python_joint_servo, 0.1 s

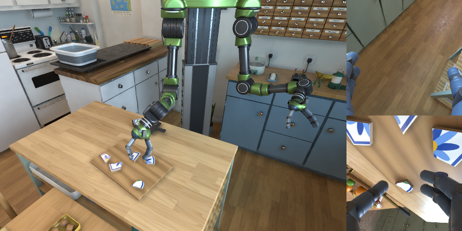R joints 16 11 95 -42 -58 -109, 627 -452 947, 44 -19 -88, -24 92 -32, 47, tips 0 -33 145, 12 32 147, -12 31 146. L joints 44 6 105 61 -106 41, 537 425 988, 75 -4 -66, -9 -99 -5, 126, tips 0 75 145, 12 -74 147, -12 -74 147. Torso joints 682. Base. Camera 1312 -365 1591, -84 10 -53, 12 99 0
right.servo_j([0.281, 0.190, 1.658, -0.731, -1.019, -1.905])
right.gripper.move(0.047)
right.move_thumb(0.000, -0.033, 0.145)
right.move_index(0.012, 0.032, 0.147)
right.move_middle(-0.012, 0.031, 0.146)
left.servo_j([0.767, 0.097, 1.829, 1.066, -1.845, 0.724])
left.gripper.move(0.126)
left.move_thumb(0.000, 0.075, 0.145)
left.move_index(0.012, -0.074, 0.147)
left.move_middle(-0.012, -0.074, 0.147)
torso.move(0.682)
base.move(0.000, 0.000, 0.000)

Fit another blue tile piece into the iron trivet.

right.servo_j([0.293, 0.521, 1.240, -0.450, -1.017, -2.428])
right.gripper.move(0.048)
right.move_thumb(0.000, -0.033, 0.146)
right.move_middle(-0.012, 0.032, 0.147)
